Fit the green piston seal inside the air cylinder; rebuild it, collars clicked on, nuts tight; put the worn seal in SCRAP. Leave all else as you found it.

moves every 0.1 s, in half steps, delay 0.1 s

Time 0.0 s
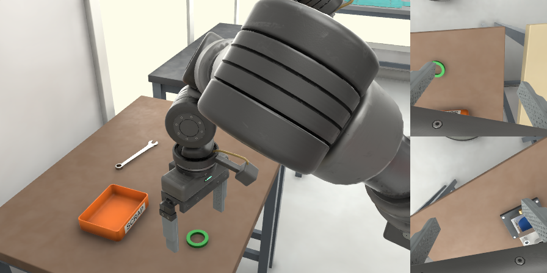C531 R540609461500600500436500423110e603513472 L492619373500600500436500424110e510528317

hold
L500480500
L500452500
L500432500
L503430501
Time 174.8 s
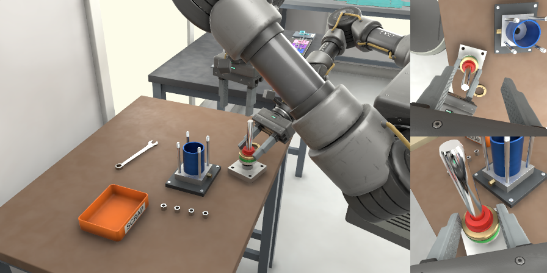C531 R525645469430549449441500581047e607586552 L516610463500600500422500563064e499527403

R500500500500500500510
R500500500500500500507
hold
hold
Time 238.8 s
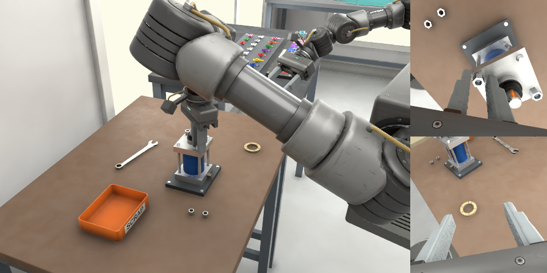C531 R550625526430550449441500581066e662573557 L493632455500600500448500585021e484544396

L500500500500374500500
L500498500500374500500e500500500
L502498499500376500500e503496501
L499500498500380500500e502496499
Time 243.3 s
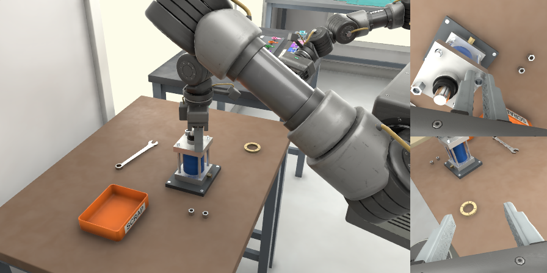C531 R550625526430550449441500581066e662573557 L493633455500600500496500400012e490534398

hold
L502500499500492500510
L502500499500480500509
L502500499500452500500
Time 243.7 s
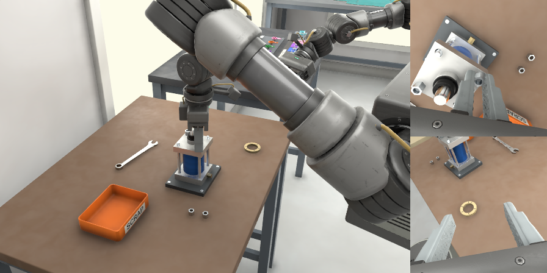C531 R550625526430550449441500581066e662573557 L493633455500600500499500400012e490534398

L502500499500420500500
L500500500500394500500
L499500498500380500500
L500500500500374500500e488516496
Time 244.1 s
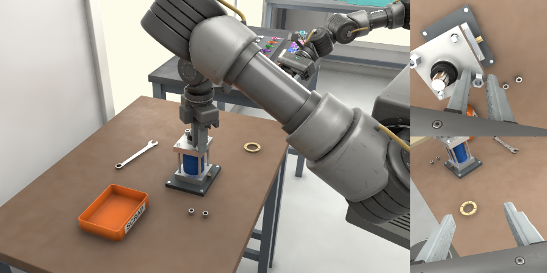C531 R550625526430550449441500581066e662573557 L493633455500600500546500411021e488537398

L500500500502374499500
L500498500500374500500
L500500500500374500500
L500500500500374500500e489516499
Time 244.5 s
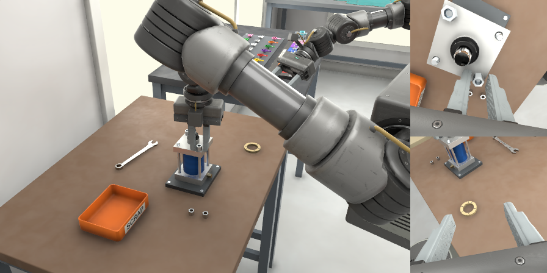C531 R550625526430550449441500581066e662573557 L493632455500600500598500479021e486541397

L500500500500374500500
L500500500500374500500
L500500500500374500500e494512500
L500500500500372500500e503496501
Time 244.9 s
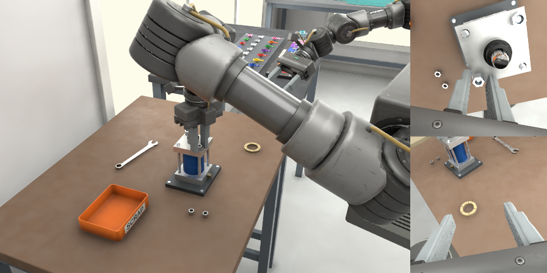C531 R550625526430550449441500581066e662573557 L493632455500600500570500571021e483544396

L500500500500376500500
L502500499500376500500e500500500
L499500498500374500500e504496501
L499498498500374500500
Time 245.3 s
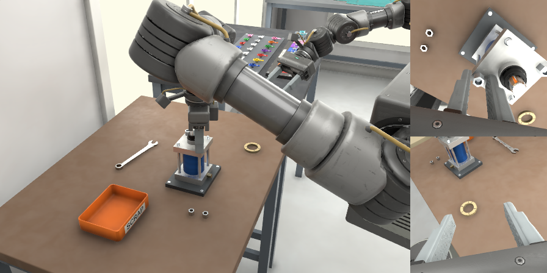C531 R550625526430550449441500581066e662573557 L493633455500600500489500599021e483545396

L502500499500374500500e501500502
L500500500500374500500e503494503
L500500500500374500500
L500500500500376500500e500500500
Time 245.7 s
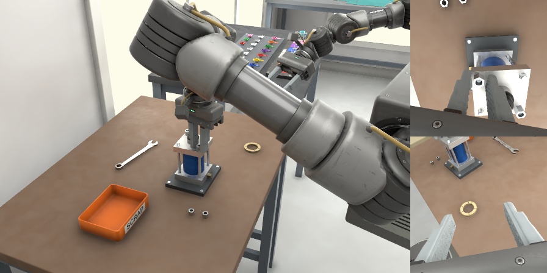C531 R550625526430550449441500581066e662573557 L493632455500600500416500554021e483544396

L500500500500376500500e503496501
L500498500500382500500
L502500499500396500500
L500500500500432500500
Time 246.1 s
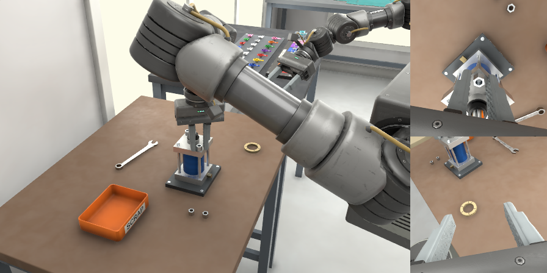C531 R550625526430550449441500581066e662573557 L493632455500600500404500473021e483544397

hold
hold
L499500498500500500500
hold
L499500498500500500479
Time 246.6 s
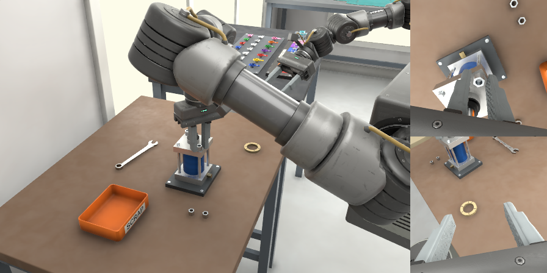C531 R550625526430550449441500581066e662573557 L493632455500600500411500453021e482546397

hold
hold
L500500500
hold
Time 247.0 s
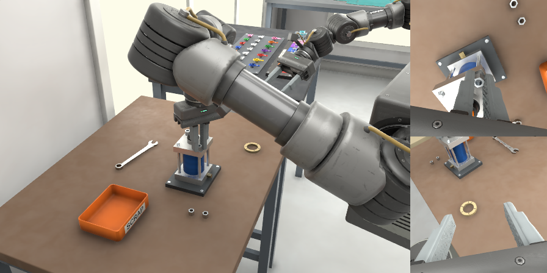C531 R550625526430550449441500581066e662573557 L493632455500600500411500454012e482546396

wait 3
L500500500500536500500e506488498
L499500498500574500500
L499500498500600500500
L500500500500610500500e509484501
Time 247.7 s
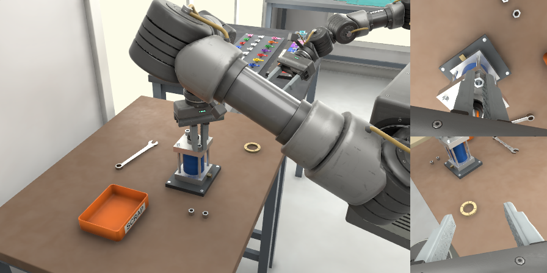C531 R550625526430550449441500581066e662573557 L493632455500600500403500477012e483545396

L500500500500616500500
L500500500500618500500
L500500500500616500500e513480502
L500500500500616500500
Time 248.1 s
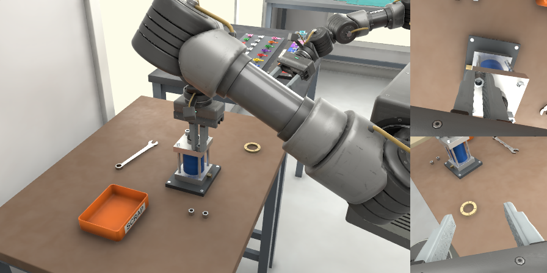C531 R550625526430550449441500581066e662573557 L493633455500600500416500554012e485542396

L500500500500618500500
L499500498500618500500
L499500498500618500500e516480503
L499500498500618500500
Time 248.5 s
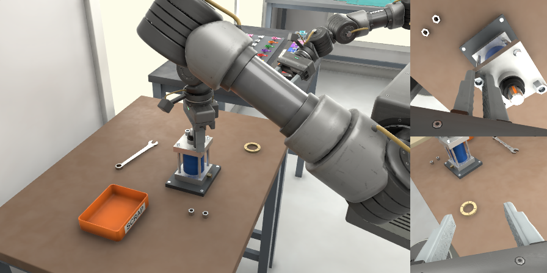C531 R550625526430550449441500581066e662573557 L493633455500600500482500598012e487538397

L499500498500618500500
L499500498500616500500e503494501
L499500498500618500500
L499500498500618500500
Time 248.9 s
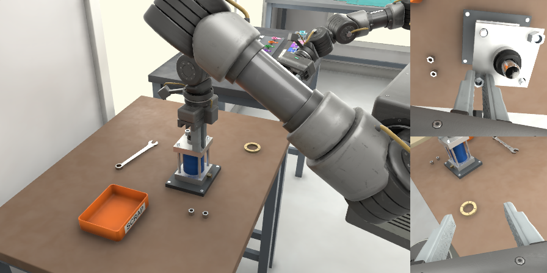C531 R550625526430550449441500581066e662573557 L493633455500600500552500586012e490535398

L499500498500616500500e497504499
L499500498500618500500
L499500498500618500500e494506496
L499500498500618500500
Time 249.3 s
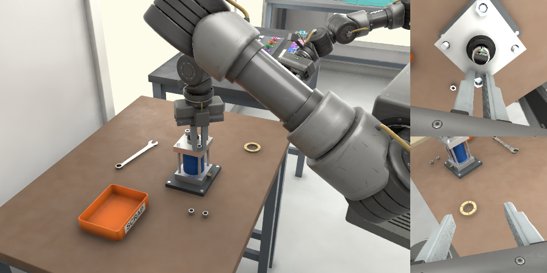C531 R550625526430550449441500581066e662573557 L493633455500600500599500510012e490535398

L499500498500616500500e499500498
L499500498500616500500e497504497
L499500498500618500500
L499500498500618500500e497500499
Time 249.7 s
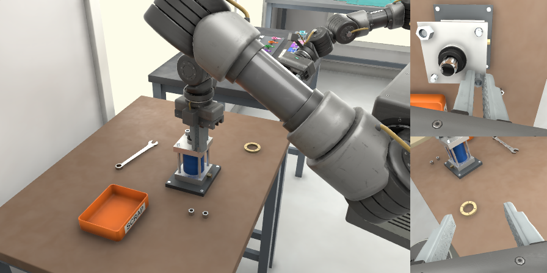C531 R550625526430550449441500581066e662573557 L493633455500600500575500434012e490535398

L499500498500610500500
L499500498500598500500
L499500498500562500500
hold
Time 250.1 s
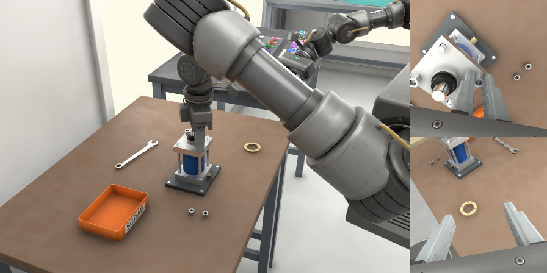C531 R550625526430550449441500581066e662573557 L493633455500600500507500400012e490535398

L499500498500504500500
hold
hold
L499500498500492500510
L499500498500480500509
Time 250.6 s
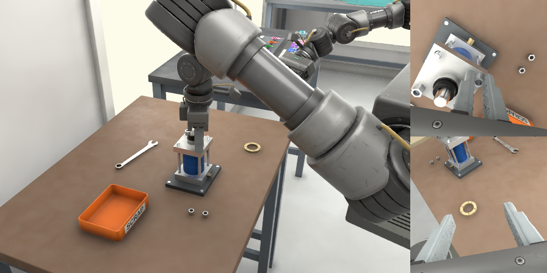C531 R550625526430550449441500581066e662573557 L493633455500600500495500400012e490534398

L499500498500452500500
L500500500500424500500
L500500500500398500500
L500500500500386500500
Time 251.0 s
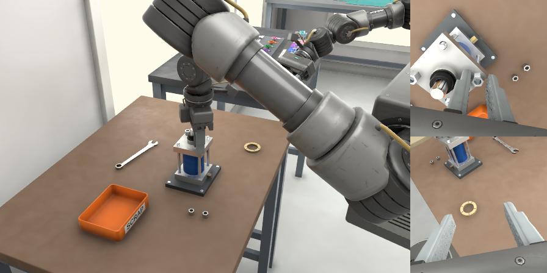C531 R550625526430550449441500581066e662573557 L493633454500600500527500404021e489536398

L500500500500380500500
L500500500500378500500
L500500500500378500500
L500500500500378500500
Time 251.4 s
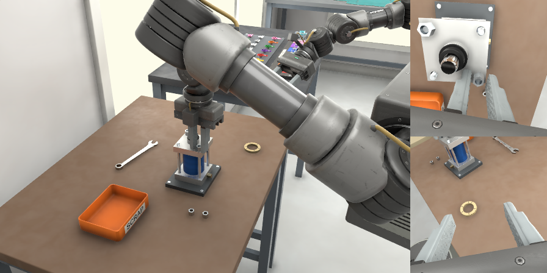C531 R550625526430550449441500581066e662573557 L493633454500600500589500454021e486540397

L500500500500380500500e493514498
L500500500500380500500
L500498500501380502500
L500498500501378502500e496506501
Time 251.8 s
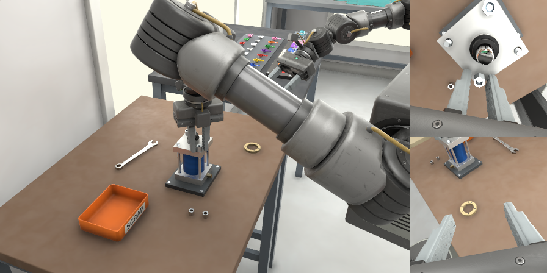C531 R550625526430550449441500581066e662573557 L493633454500600500593500537021e484544396

L500500500500380500500e503496501
L500500500500378500500
L502500499500380500500e503498501
L500500500500378500500e502494499
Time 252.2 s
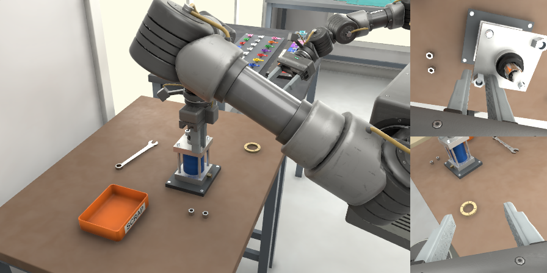C531 R550625526430550449441500581066e662573557 L493633455500600500533500594021e483545396

L499500498500378500500
L500500500500380500500e498502501
L500502500500386500500e502494499
L500500500500398500500
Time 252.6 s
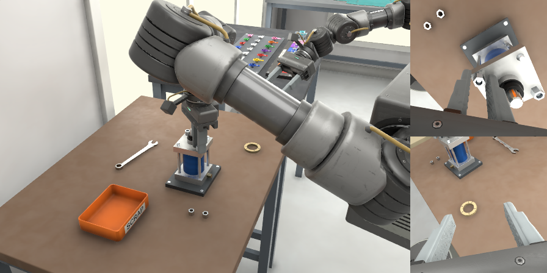C531 R550625526430550449441500581066e662573557 L493633455500600500460500592021e483545396

L502500499500434500500
hold
hold
hold
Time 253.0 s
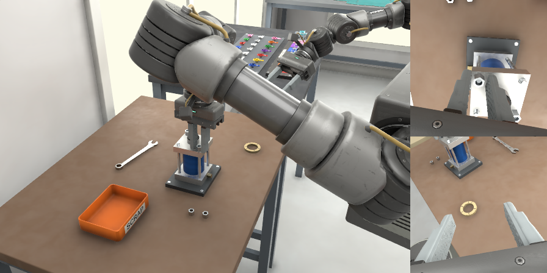C531 R550625526430550449441500581066e662573557 L493633455500600500416500554021e483545397

hold
L500498500500500500479
hold
hold
hold
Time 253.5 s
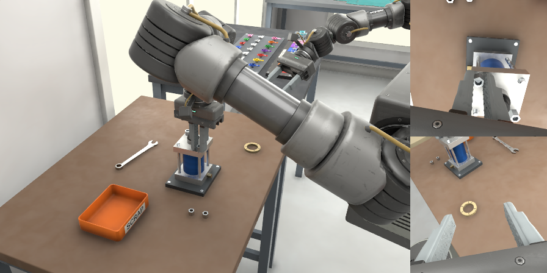C531 R550625526430550449441500581066e662573557 L493633455500600500416500554014e483545397

hold
hold
hold
hold
L500500500500538500500
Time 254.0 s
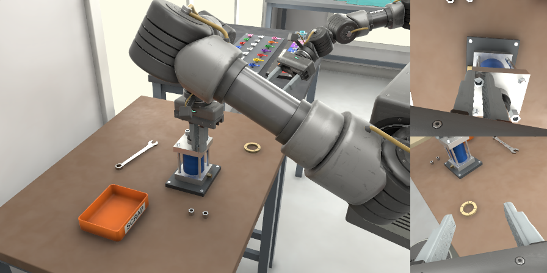C531 R550625526430550449441500581066e662573557 L493633455500600500416500554012e483545397

L500500500500578500500e508486499
L500500500500608500500
L500500500500618500500
L500500500500626500500e513480502
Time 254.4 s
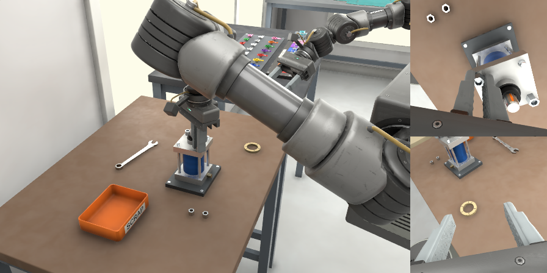C531 R550625526430550449441500581066e662573557 L493633455500600500457500590012e484543397

L500500500500626500500
L502500499500626500500
L502500499500626500500e514480504
L502500499500626500500
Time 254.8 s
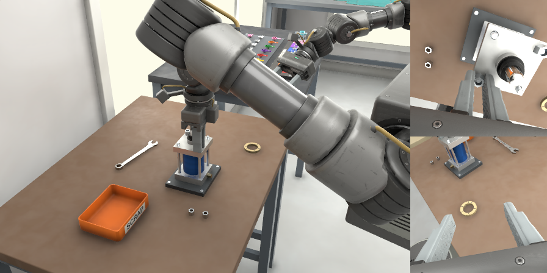C531 R550625526430550449441500581066e662573557 L493633455500600500542500591012e486540397

L501500497500626500500
L499500498500628500500
L499500498500628500500e505494502
L499500498500628500500
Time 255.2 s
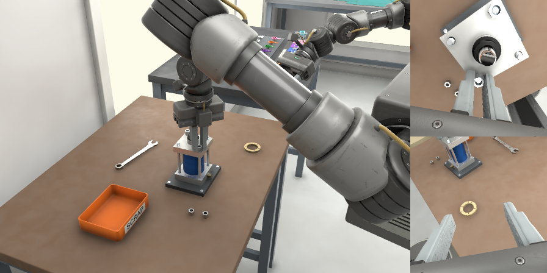C531 R550625526430550449441500581066e662573557 L493633455500600500597500524012e489536397

L499500498500626500500e501500502
L499500498500626500500
L499500498500626500500
L499500498500620500500e498504501
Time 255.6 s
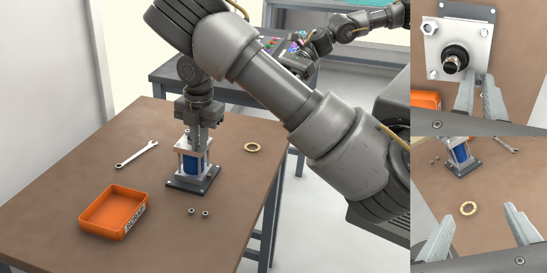C531 R550625526430550449441500581066e662573557 L493633455500600500580500440012e490535398

L499500498500606500500
L499500498500568500500
L500500500500530500500
hold
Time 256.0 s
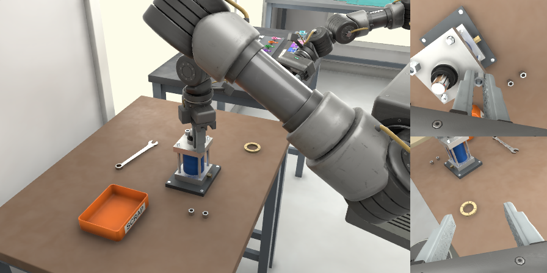C531 R550625526430550449441500581066e662573557 L493633455500600500532500405013e490535397

hold
L502500499500502500511
hold
hold
hold
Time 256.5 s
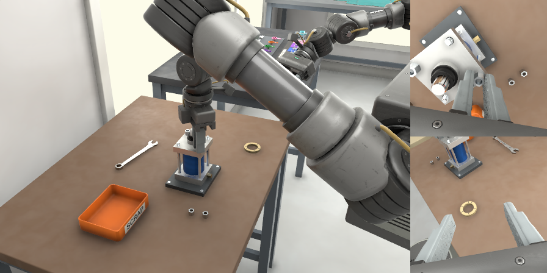C531 R550625526430550449441500581066e662573557 L493633455500600500531500405020e490535398

hold
hold
L500476500500496500500
L499452496500484500500
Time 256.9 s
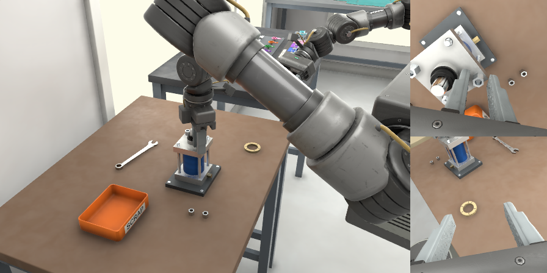C531 R550625526430550449441500581066e662573557 L493633455500600500531500405024e490535398

L495442479501450502500
L491456456500416500500
L487478439500394500500
L486504429500386500500
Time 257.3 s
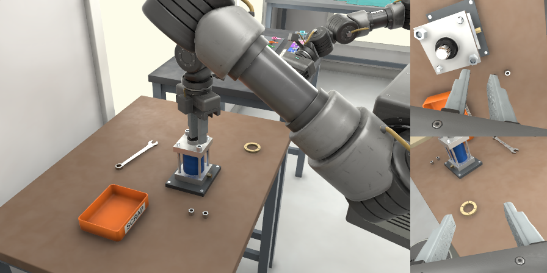C531 R550625526430550449441500581066e662573557 L492623451500600500559500419024e490531391

L486526429500384500500
L488542434499384498500e465532449
L491554448499386498500e468538462
L492564458500384500500e470544474
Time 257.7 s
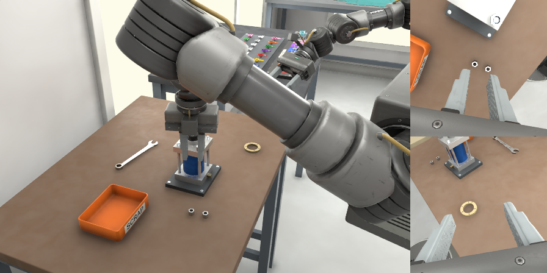C531 R550625526430550449441500581066e662573557 L489628435500600500600500497024e483536378

L493572468500384500500e470552487
L496574476500386500500
L497576484500386500500
L499576490500390500500
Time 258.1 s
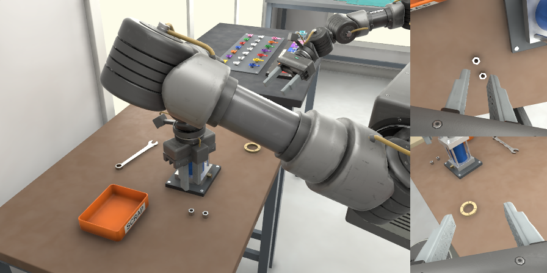C531 R550625526430550449441500581066e662573557 L488641430500600500578500563024e477546375

L501566496500420500500
L500554500500452500500e491534516
L500530500500478500500
L500510500
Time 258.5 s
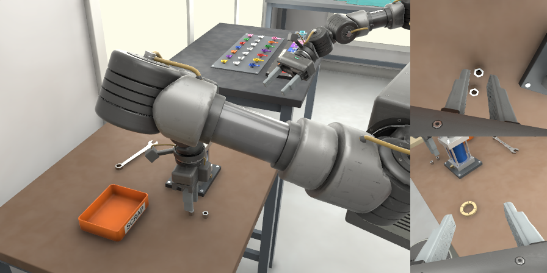C531 R550625526430550449441500581066e662573557 L488656428500600500528500596024e473556377

hold
hold
hold
L500520500
L502538499
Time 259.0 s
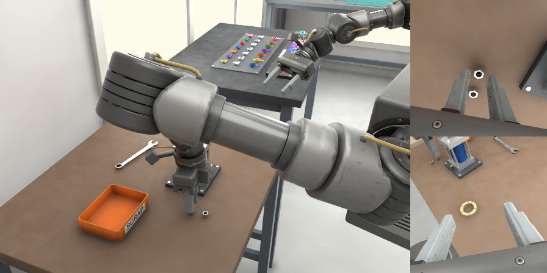C531 R550625526430550449441500581066e662573557 L488656428500600500527500596024e473557377

L502534499
hold
hold
hold
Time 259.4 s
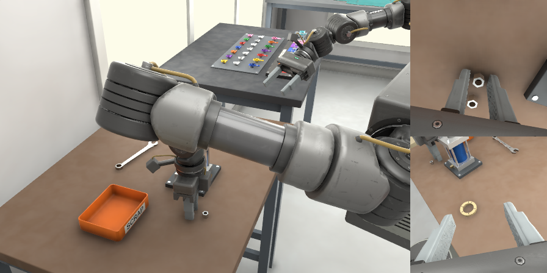C531 R550625526430550449441500581066e662573557 L488662428500600500527500596024e472561379

hold
L500500500500502500476
hold
hold
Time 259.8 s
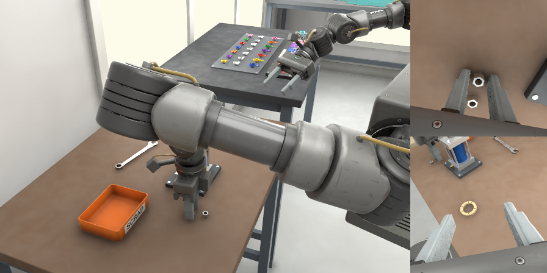C531 R550625526430550449441500581066e662573557 L488662428500600500528500596024e472561379

hold
hold
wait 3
L500476500500486500500
L499452503500470500500
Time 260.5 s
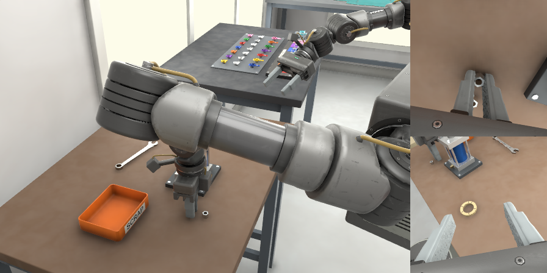C531 R550625526430550449441500581066e662573557 L488662428500600500528500596012e472561379

L496434512500440500500
L495430521500412500500e516458503
L492428532498394501500
L490428539500392500500
